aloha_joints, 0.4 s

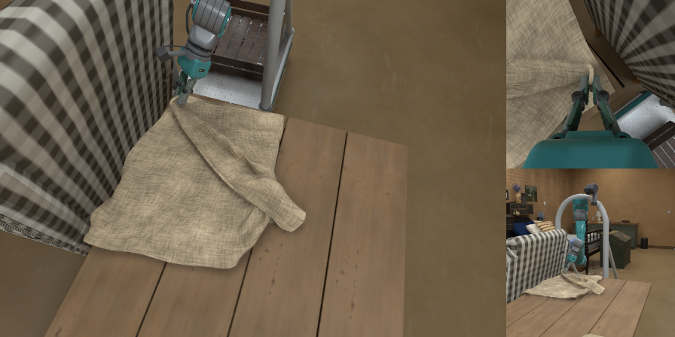R joints -23 13 116 -29 -109 -135, 836 107 854, 43 -31 -85, -60 -80 -1, 5. Camera 1294 416 1463, -44 -9 -89, -27 96 4
[-0.393, 0.222, 2.032, -0.501, -1.895, -2.356, 0.05]

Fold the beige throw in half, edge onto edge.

[-0.394, 0.190, 2.053, -0.500, -1.893, -2.353, 0.26]
